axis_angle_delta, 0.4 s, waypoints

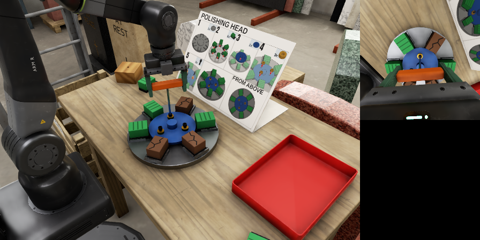R 461 -22 152, 0 0 -100, 90 -44 0, 95. Base. Camera 67 -642 631, 44 63 -64, 79 -61 -6

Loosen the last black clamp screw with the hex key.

position: 0.0 0.0 -0.1; rotation: 0.00 0.00 1.00 54.9; gripper: 8.5
